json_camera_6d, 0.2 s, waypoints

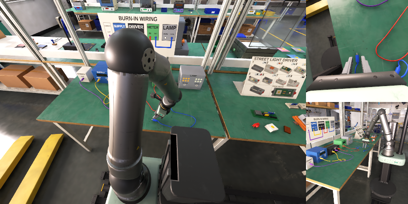R 17 85 724, -39 53 75, 28 -71 65, 25. Base. Head -84 48. Camera 660, 0 -67 -74
{"arm": {"position": [0.017, 0.085, 0.724], "rotation": [-0.876, -0.464, -0.130, 0.279, -0.709, 0.648], "gripper": 0.025}, "base": [0.000, 0.000, 0.000], "head": [-1.466, 0.833]}

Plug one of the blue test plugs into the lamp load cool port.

{"arm": {"position": [0.017, 0.092, 0.732], "rotation": [-0.876, -0.464, -0.129, 0.280, -0.709, 0.648], "gripper": 0.025}, "base": [0.000, 0.000, 0.000], "head": [-1.463, 0.833]}
